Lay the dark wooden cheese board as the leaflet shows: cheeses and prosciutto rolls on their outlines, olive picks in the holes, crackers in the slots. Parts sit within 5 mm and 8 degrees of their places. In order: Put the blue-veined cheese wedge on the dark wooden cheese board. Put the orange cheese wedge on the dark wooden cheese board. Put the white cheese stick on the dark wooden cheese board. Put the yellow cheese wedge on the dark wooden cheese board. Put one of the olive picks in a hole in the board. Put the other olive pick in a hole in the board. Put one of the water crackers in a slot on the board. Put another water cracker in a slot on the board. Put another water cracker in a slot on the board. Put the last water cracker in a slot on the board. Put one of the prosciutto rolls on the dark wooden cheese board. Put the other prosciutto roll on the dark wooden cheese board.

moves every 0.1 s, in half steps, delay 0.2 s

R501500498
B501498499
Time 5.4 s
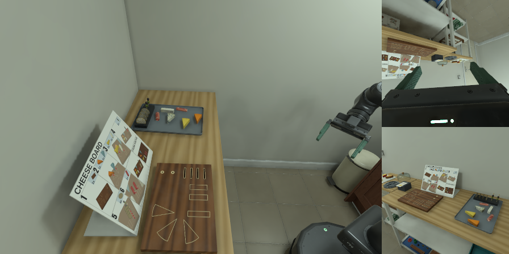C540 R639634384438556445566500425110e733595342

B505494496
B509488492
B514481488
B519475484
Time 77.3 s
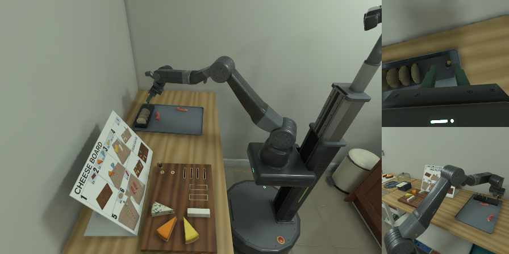C540 R439680535448585511521500598038e542602477

R491512501
hold
R502498499
R503498497502500501474
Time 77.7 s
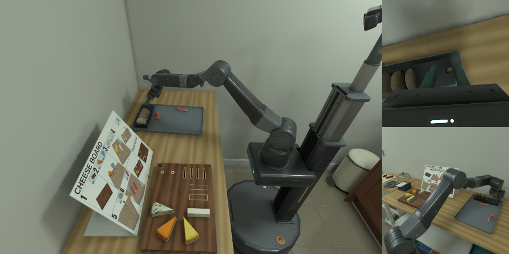C540 R436684535448585511521500598038e539605478

R502498499
hold
hold
hold
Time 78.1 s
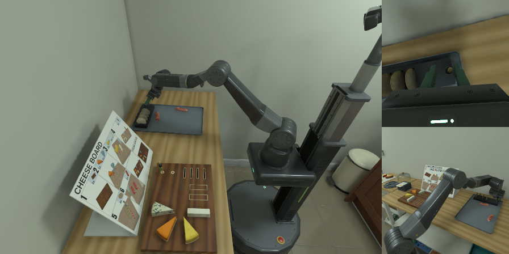C540 R436685535448584512521500598037e539605478

hold
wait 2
R503476497
R503454497
R501442498
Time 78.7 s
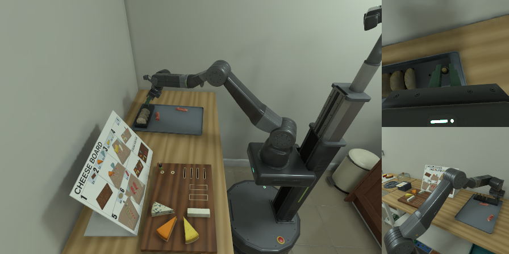C540 R436683535448584512521500598015e540604478

R501444496
R505444489
R511448476
R519460451500498500500
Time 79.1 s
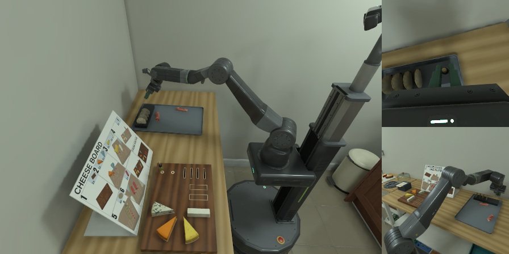C540 R436671534448584512521500598015e542600476

R527472427500496500500
R532482407501494498500
R537490400501494498500
R538494397
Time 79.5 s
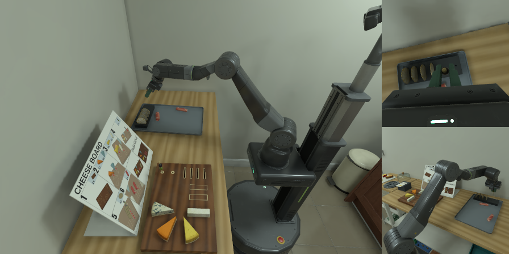C540 R441665523447584511519499598015e547592470

R538494397500496500500
R538494397500494500500
R538494397501494498500
R538494397499494498500
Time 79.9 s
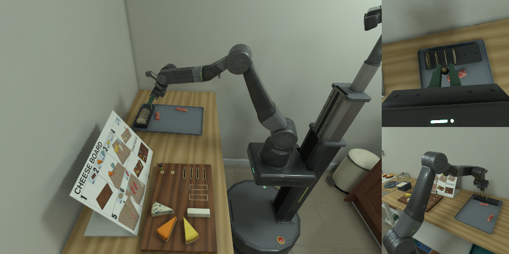C540 R448664500447584509516499599015e556581459

R537496398498494499500
R539498399500494500500
R538498397501494498500
R538498397501494498500
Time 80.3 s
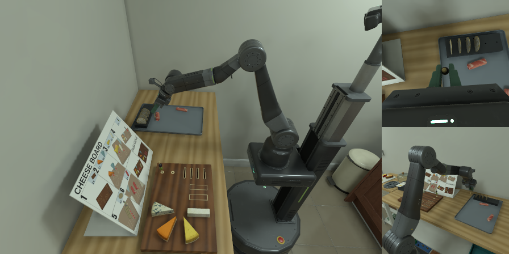C540 R458663475448585507511499599015e567571446

R537500398500494500500
R537500398500494500500
R539502399
R539502399500494500500
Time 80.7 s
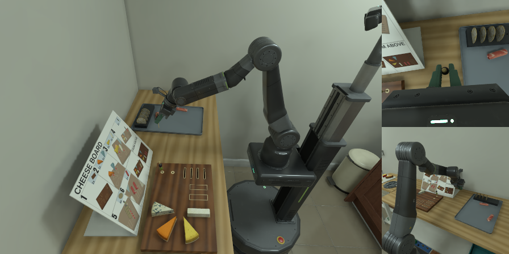C540 R465663452448585505507498600015e575567438

R539504399
R537504400499494498500
R537504398499494498500
R537504398500494500500
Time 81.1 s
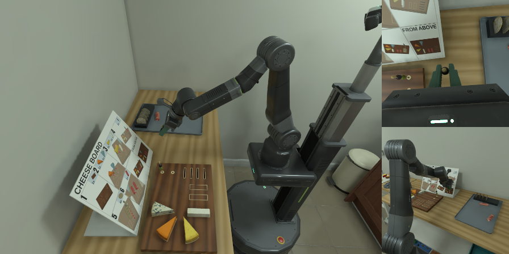C540 R473664433448585504504498600015e580565432

R539504401500494500500
R537510407498494499500
R532516416498496499500
R523530440500496500500
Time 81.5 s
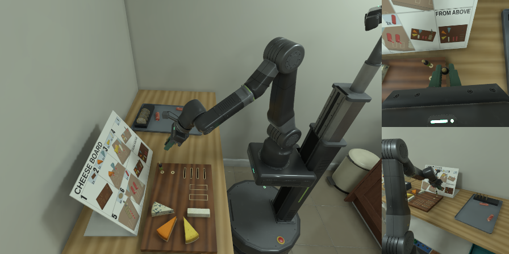C540 R481666408448586502499497600015e585564424

R514542467
R507542485
R503536497
R502520501
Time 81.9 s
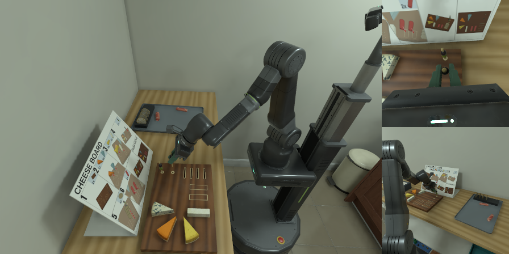C540 R484673399448586501497497600015e584565420

R501506502
hold
hold
hold
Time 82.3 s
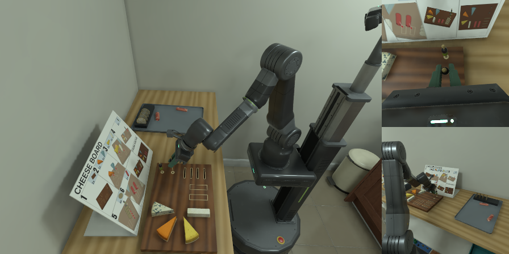C540 R484677399448586501497497600015e581567419

hold
R503498503
R503500505
R501500504
hold
R501498502
hold
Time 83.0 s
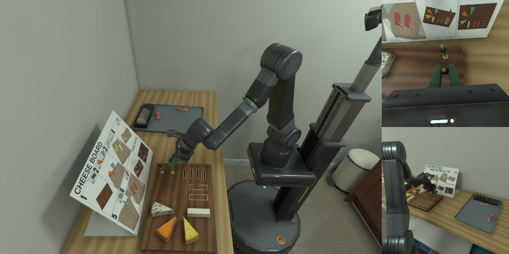C540 R484677399448586501497497600015e581567419

R502500501
R502508499
R502514499
R501514498
R500512500
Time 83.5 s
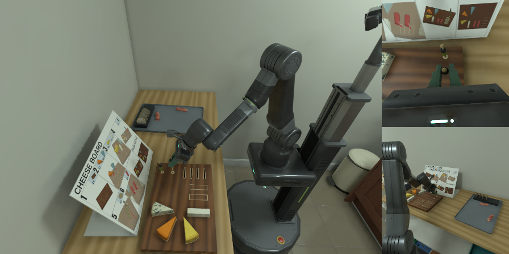C540 R485678399448586501497497600015e580567418

R502514501
R501512502
hold
R502500501
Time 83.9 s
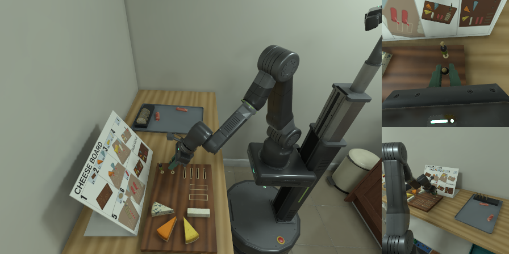C540 R484682399448586501497497600015e578568417

hold
hold
R502506501
R502512501
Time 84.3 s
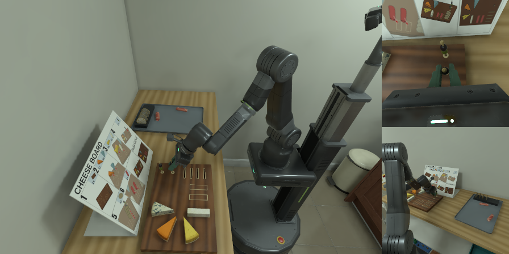C540 R484682399448586501497497600015e578569417

R502512501
R502508501500500500518
hold
hold
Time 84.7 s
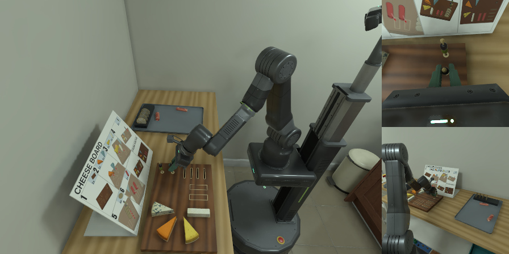C540 R484685399448586501497497600015e576569417

hold
hold
hold
hold
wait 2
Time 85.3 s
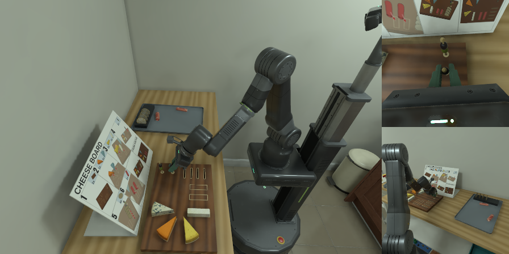C540 R484685399448586501497497600021e576570417

hold
R512480502
R525458501
R539438502
R542428507
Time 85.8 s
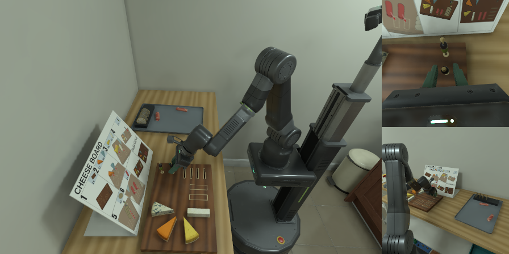C540 R486682399448586501497497600033e580567418

R527426527
R508434550500502500500
R482454574500504500500
R462470589500504500500
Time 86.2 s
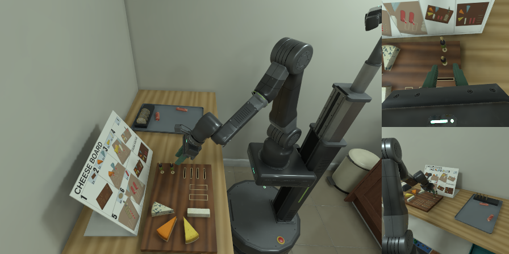C540 R492667403448585501497497600033e593561425

R452480596500504500500
R450482596500504500467
R450484596500504500500
R451486598500504500500
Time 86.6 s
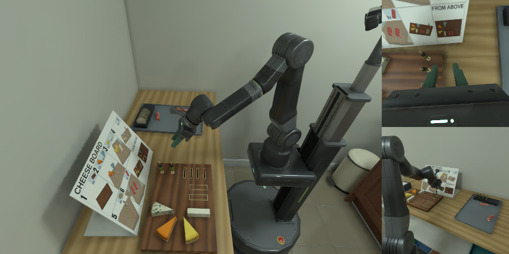C540 R484661422448586502500498600033e591561431

R451490598500504500500
R451490598499504502500
R452494596499504502500
R452496596500504500500
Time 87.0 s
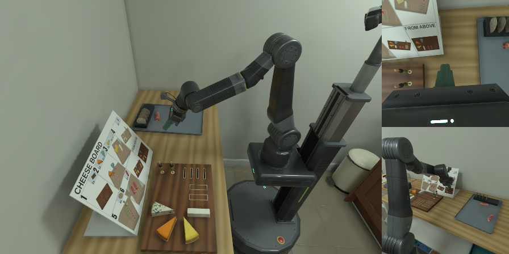C540 R473658443449586502502499600000e583564437

R452500596500504500500
R452502596499504502517
R452504596499504502500
R452506594500504500500
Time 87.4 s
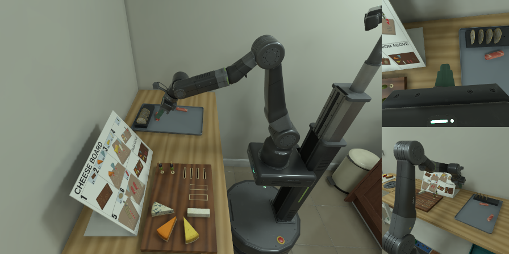C540 R462658464449586503505500600000e572569444

R452514582502504501500
R453526565
R458538542499502502500
R463544524
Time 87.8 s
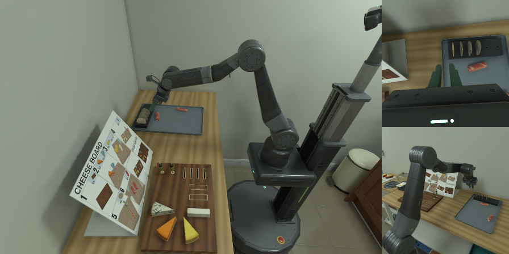C540 R451661484449586504507500600017e560576452

R472540510
R480532504
R489516501
hold
